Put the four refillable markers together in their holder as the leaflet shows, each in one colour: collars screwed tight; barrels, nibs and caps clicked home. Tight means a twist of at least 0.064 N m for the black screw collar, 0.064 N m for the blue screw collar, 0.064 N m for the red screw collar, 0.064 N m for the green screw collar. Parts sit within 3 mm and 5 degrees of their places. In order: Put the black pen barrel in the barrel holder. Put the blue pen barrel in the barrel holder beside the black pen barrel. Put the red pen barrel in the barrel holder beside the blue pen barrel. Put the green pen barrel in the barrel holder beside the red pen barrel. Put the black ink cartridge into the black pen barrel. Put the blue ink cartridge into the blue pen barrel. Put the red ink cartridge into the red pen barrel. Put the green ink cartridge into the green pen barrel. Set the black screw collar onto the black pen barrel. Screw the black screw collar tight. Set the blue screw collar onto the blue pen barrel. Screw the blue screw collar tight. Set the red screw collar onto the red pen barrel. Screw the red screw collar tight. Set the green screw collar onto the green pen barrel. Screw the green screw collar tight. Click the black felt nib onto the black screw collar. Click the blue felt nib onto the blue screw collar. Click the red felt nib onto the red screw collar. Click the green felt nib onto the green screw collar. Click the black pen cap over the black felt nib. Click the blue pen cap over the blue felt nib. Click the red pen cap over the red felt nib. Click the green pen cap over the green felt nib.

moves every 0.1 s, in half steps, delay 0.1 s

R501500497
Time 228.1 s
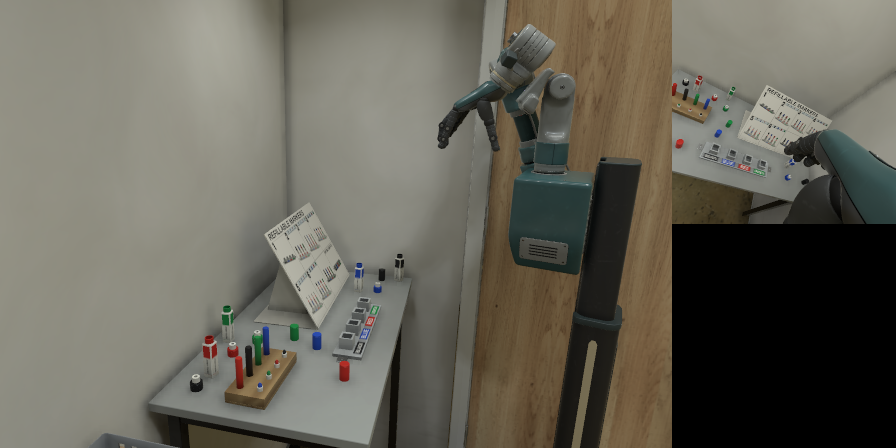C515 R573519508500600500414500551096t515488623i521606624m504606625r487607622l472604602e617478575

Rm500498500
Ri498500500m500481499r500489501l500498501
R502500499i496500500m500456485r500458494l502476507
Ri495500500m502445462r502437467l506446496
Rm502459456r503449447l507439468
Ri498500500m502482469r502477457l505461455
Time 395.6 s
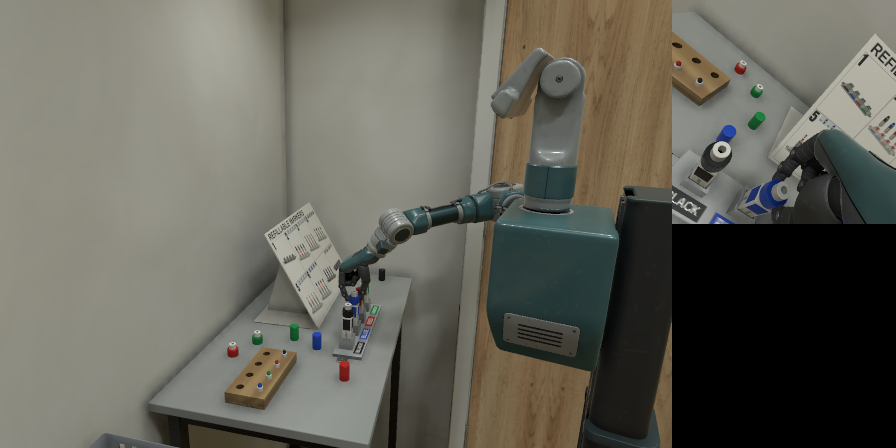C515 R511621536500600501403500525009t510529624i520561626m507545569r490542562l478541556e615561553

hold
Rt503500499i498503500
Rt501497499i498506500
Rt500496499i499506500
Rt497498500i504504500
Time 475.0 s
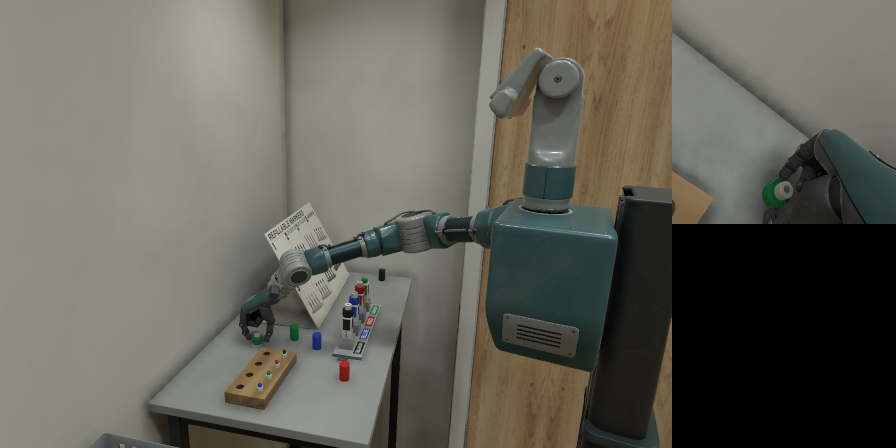C515 R449645526500600500403500525019t515523624i515569626m507544574r490540566l478539560e552577535

Rt500503501i500495500
Rt500503500i500495500
Rt499504500i500495500
Rt500502500i500499500
Rt500506499i501494498l501500499
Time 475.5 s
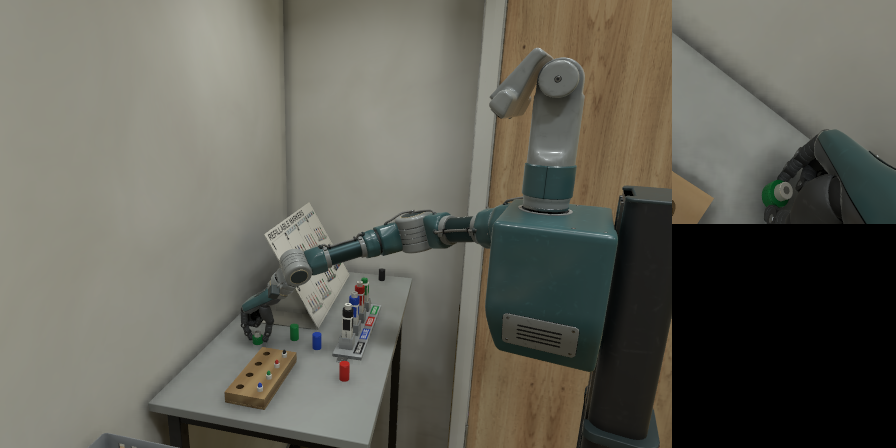C515 R449645526500600500403500525014t515526624i515564626m507544574r490540566l478539560e552577535

Rt502512497i502488496m500500497r500500497l501500497
Rt502517495i503484494
R501494497i502485495m500500497r500500497l501500497
R501472497i502485495m500500497r500500497l501501497
R501442497m500500497
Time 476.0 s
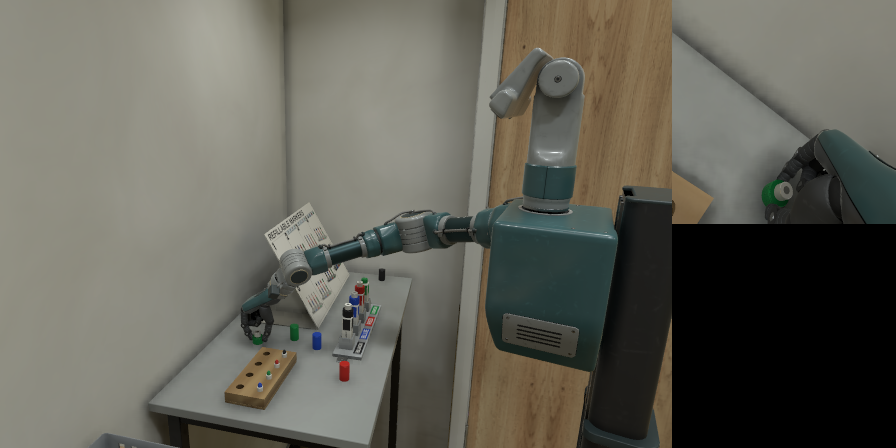C515 R449644526500600500403500525011t515527624i516563625m507544571r490540562l479539556e553576535

R501412497m500500497r500500497l500500498
R501396497m500500497r500501497l500500498e504446514
R501384497
R503384498m500500497r500501498l500501498
R508384502
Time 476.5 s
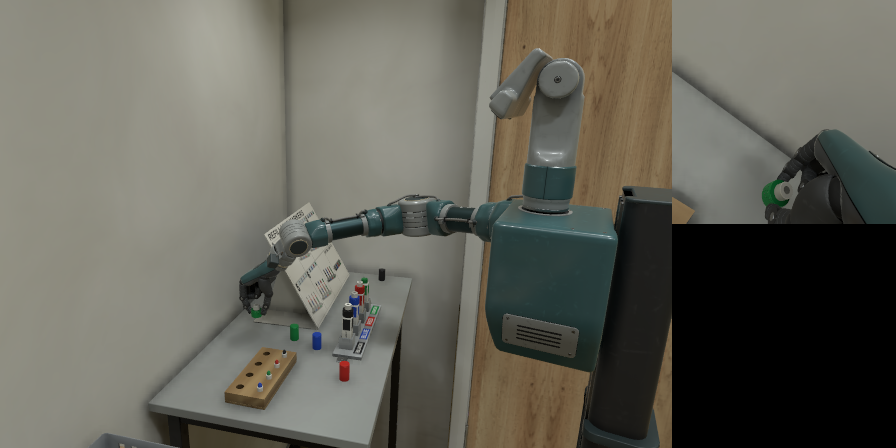C515 R449617526500600500403500525011t515527624i516563625m507544566r490541558l479540553e554563539

R521392511m500500497r500501498
R545412524
R572438541m500501498l500501499
R589472554r499501499e584486542
R595500557e590498541
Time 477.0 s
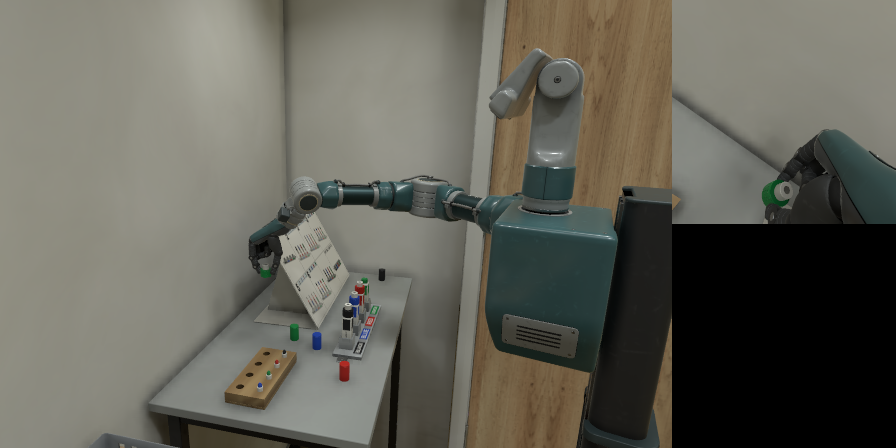C515 R460597533500600501403499525012t515527624i516563625m507545563r490542556l478541551e568555547

R595518557e595508533
R596524554e597510528
R594520555
R597522556
R595524557
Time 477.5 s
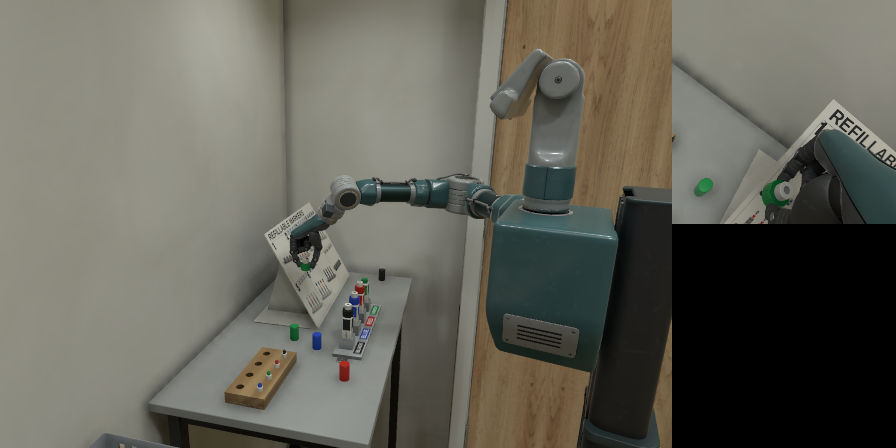C515 R487603550499600501403499525012t515527624i516563625m507545562r490543556l478542551e594557554

R597524556
R595522557
R595522557499500498500
R594522555
R589522551
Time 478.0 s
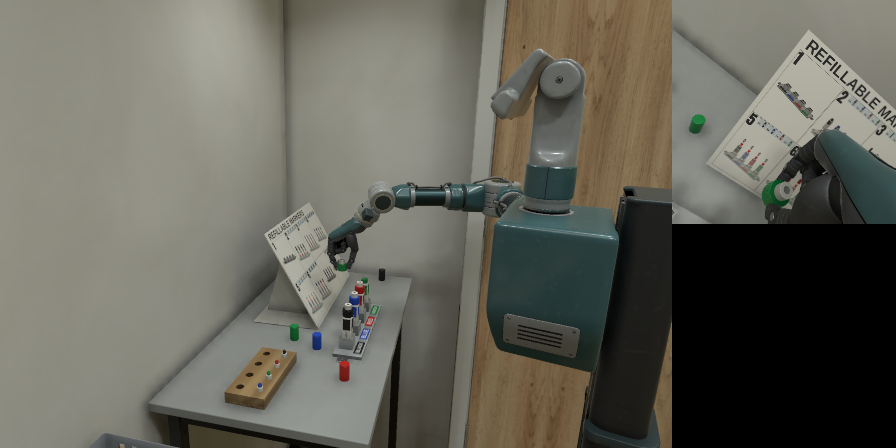C515 R509608564500600500403500525012t515527624i516563625m507545562r490543556l478542551e618559553

R565526538501500497500
R540528523
R516520507
R505508501
hold
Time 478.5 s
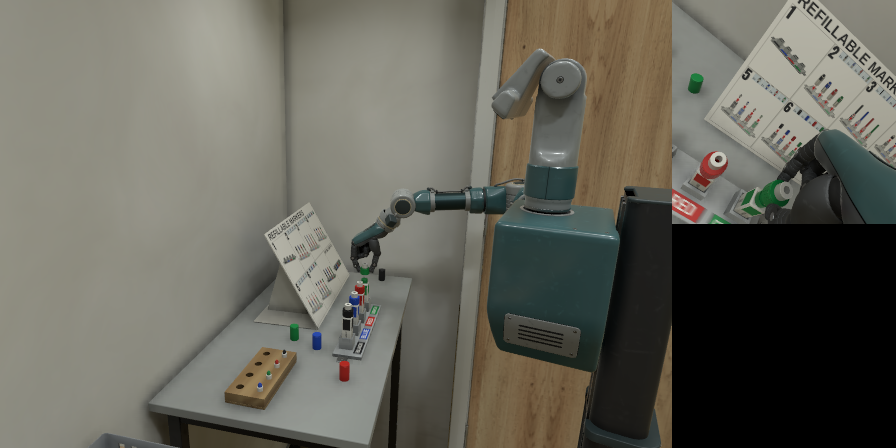C515 R521614572501600500403501525012t515527624i516563625m507545562r490543556l478542551e625559551

hold
hold
R501502497
R501506497
R500510496502500499500
R498510497
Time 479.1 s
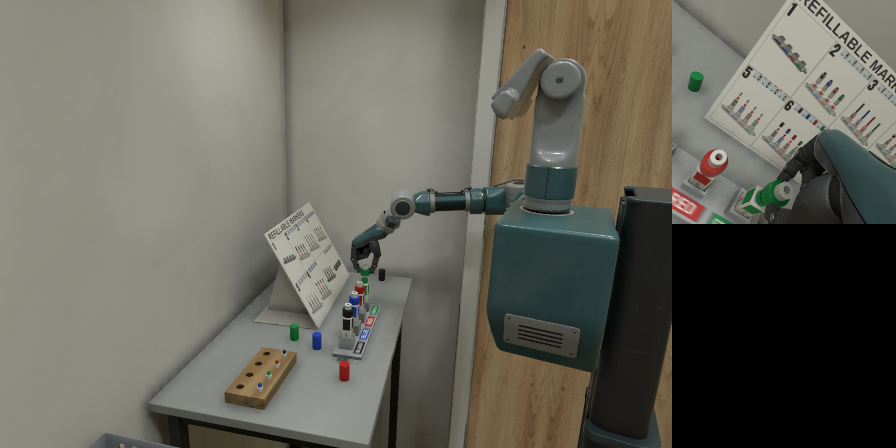C515 R522616572502600501403501525012t515527624i516563625m507545562r490543556l478542551e625559551

R498508497
R501508497
R501508497
R501508497
R501508497
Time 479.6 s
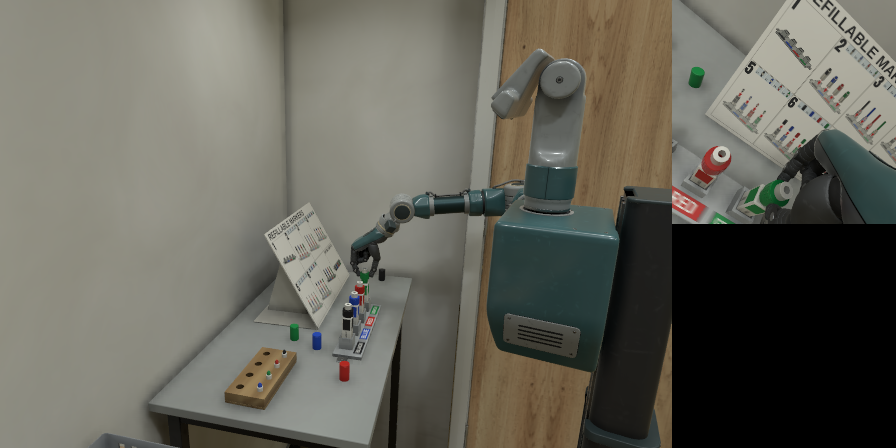C515 R521618572502600501403501525012t515527624i516563625m507545562r490543556l478542551e625560551

R501508497
R501508497
R501508497
hold
Rt503516496
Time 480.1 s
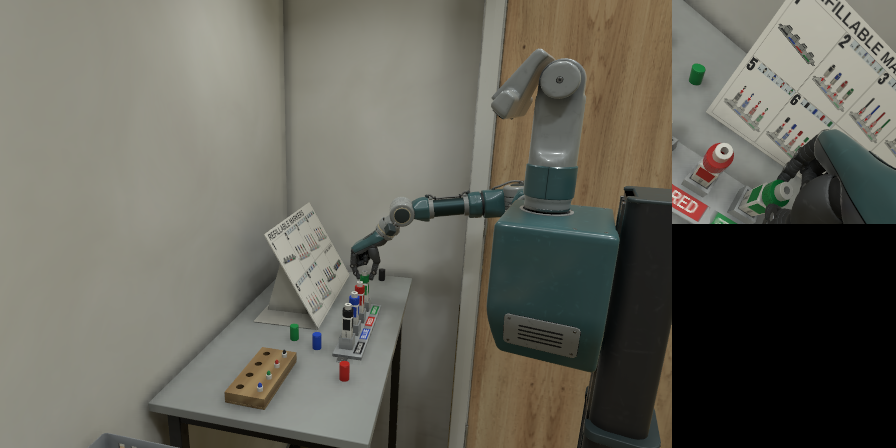C515 R521620572501600501403501525012t515527624i516563625m507545562r490543556l478542551e625560551

hold
hold
Rt500509498i501492498m500500501r500500501l500500501
Rt499496500i500504500m500500502r500499502l500499502
Rt498495500i502505500m500500503
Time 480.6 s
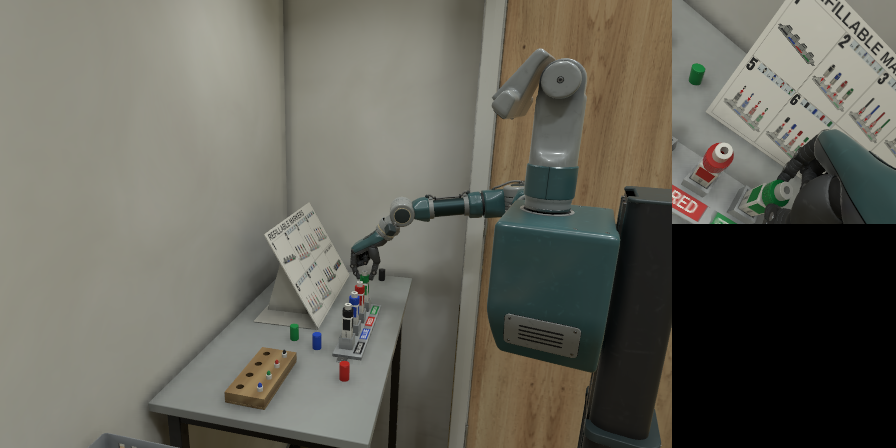C515 R521620572501600501403501525013t516526624i516564625m507545563r490542557l478541552e625560551

Rt493497500i507503500m500500503r500499502l501499502
Rt487502500i512498500r500500502
Rt485507500i513494500m500500502r500500502l501500502
Rt490508500i509492500
Rt500511500i501490499r500500501
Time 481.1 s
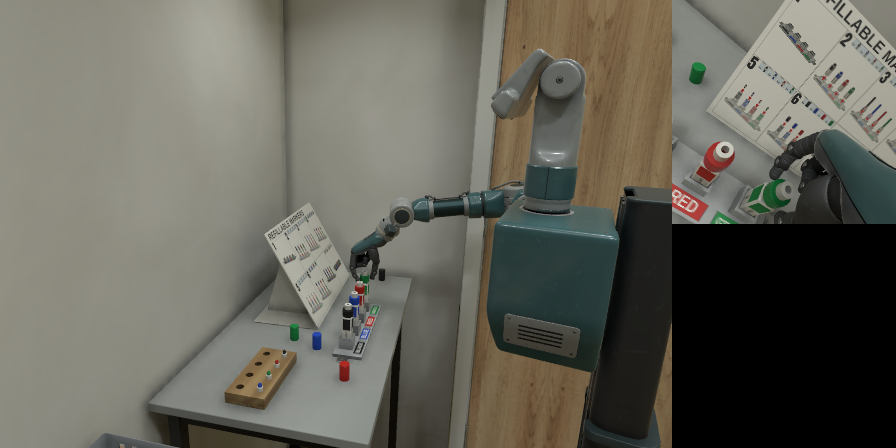C515 R521621572502600501403501525008t499530624i531560625m507545567r490541560l478541555e625560551

Rt509514499i494486497m500500501r500500501
Rt513516497i491484494l500500501
Rt514509499i492487495r500500501
Rm500500501
Rt514510498
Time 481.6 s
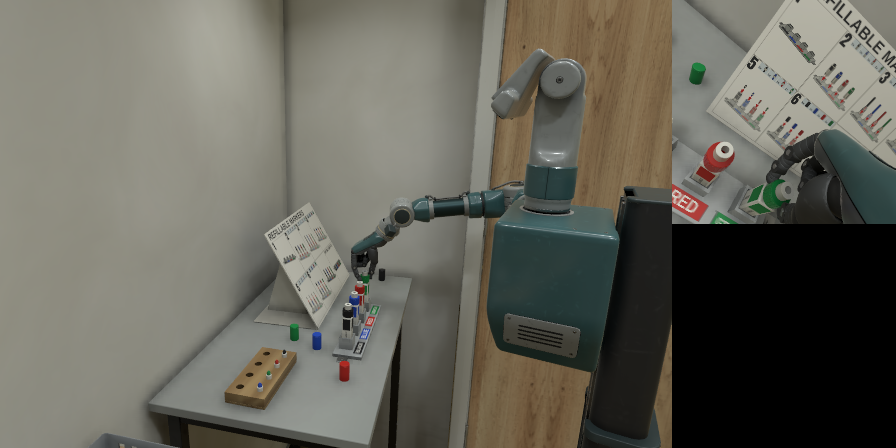C515 R521621572502600501403501525006t505531625i528558626m507545568r490541561l478541556e625560551

Rt513512496i493487493
Rt513514495i492487493
Rt513515494
Ri494485494
Rt510518494
